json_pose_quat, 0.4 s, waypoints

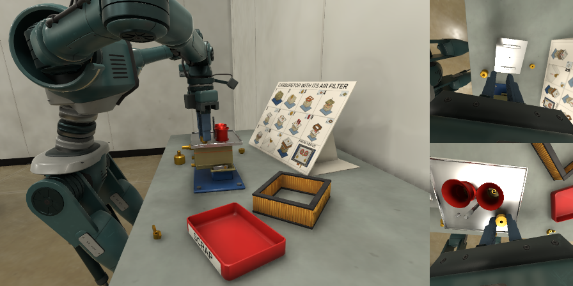R 359 -161 146, 1 0 -100, 31 -95 0, 22. L 346 155 232, 0 0 -100, 99 -12 0, 22. Base. Camera 342 -826 295, 6 97 -25, 100 -8 -5
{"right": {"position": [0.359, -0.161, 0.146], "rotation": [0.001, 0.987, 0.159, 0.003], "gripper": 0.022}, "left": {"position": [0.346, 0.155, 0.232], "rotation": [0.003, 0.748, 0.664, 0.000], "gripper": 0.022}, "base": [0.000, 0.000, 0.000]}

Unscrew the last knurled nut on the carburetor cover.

{"right": {"position": [0.357, -0.161, 0.144], "rotation": [-0.004, 0.867, 0.499, -0.001], "gripper": 0.015}, "left": {"rotation": [0.002, 0.747, 0.664, 0.000]}}
